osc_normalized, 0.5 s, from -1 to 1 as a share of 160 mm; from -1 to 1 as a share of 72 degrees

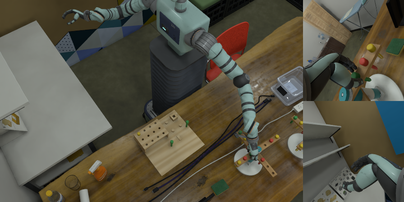R 524 -427 580, 97 -4 -22, -1 -99 15, 42, tips 13 12 104, 18 67 105, 3 67 105. L 107 804 239, -9 1 -100, -34 -94 2, 29, tips 13 -19 104, 17 -59 105, 3 -61 106. Base. Camera 849 931 1809, -28 -41 -87, -80 60 -3

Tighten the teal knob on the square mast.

[0.000, 0.002, 0.001, 0.000, 0.000, 0.000, -0.05, 0.000, 0.000, 0.000, 0.000, 0.000, 0.000, 0.000, 0.000, 0.000, 0.027, -0.065, 0.186, -0.001, 0.000, -0.024, 0.23, 0.000, 0.000, 0.000, 0.000, -0.009, -0.002, 0.000, 0.000, 0.000, 0.000, 0.000, 0.000]
